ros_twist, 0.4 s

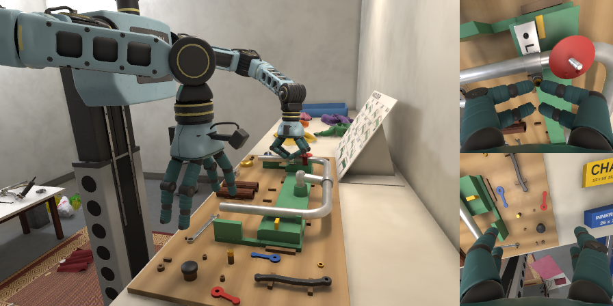R 397 -376 164, -1 0 -100, -26 -96 0, 112, tips 19 -66 131, 19 66 131, -19 66 131, -19 -66 131. L 483 151 75, -3 -10 -99, 97 -23 -1, 7, tips 19 12 110, 19 -11 109, -19 -10 108, -19 11 108. Base. Camera 585 -776 364, -31 91 -26, 95 30 -6

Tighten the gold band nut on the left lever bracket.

right_twist: {linear: {x: 0.000, y: 0.000, z: 0.000}, angular: {x: 0.00, y: 0.00, z: 0.00}}
right_gripper: {position: 0.112}
right_thumb: {thumb_x: 0.000, thumb_y: 0.000, thumb_z: 0.000}
right_index: {index_x: 0.000, index_y: 0.000, index_z: 0.000}
right_middle: {middle_x: 0.000, middle_y: 0.000, middle_z: 0.000}
right_ring: {ring_x: 0.000, ring_y: 0.000, ring_z: 0.000}
left_twist: {linear: {x: 0.001, y: -0.001, z: -0.001}, angular: {x: -0.01, y: 0.00, z: 0.06}}
left_gripper: {position: 0.007}
left_thumb: {thumb_x: 0.000, thumb_y: 0.000, thumb_z: 0.000}
left_index: {index_x: 0.000, index_y: 0.000, index_z: 0.000}
left_middle: {middle_x: 0.000, middle_y: -0.003, middle_z: 0.000}
left_ring: {ring_x: 0.000, ring_y: 0.000, ring_z: 0.000}
cmd_vel: {linear: {x: 0.000, y: 0.000}, angular: {z: 0.000}}
